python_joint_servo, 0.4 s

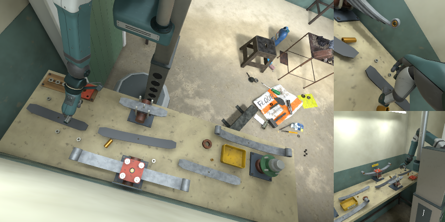R joints -75 59 104 -21 -13, 193 543 91, 14 -1 -99, 8 100 0, 31, tips 16 15 107, 16 79 109, 6 43 74. Torso joints 824. Base. Camera -128 741 866, -9 -41 -91, -95 -25 21
arm.servo_j([-1.314, 1.035, 1.823, -0.373, -0.221])
arm.gripper.move(0.031)
arm.move_thumb(0.016, 0.015, 0.107)
arm.move_index(0.016, 0.079, 0.109)
arm.move_middle(0.006, 0.043, 0.074)
torso.move(0.824)
base.move(0.000, 0.000, 0.000)

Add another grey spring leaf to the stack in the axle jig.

arm.servo_j([-1.317, 1.035, 1.825, -0.375, -0.219])
arm.move_index(0.015, 0.079, 0.109)
base.move(0.087, 0.000, 0.010)
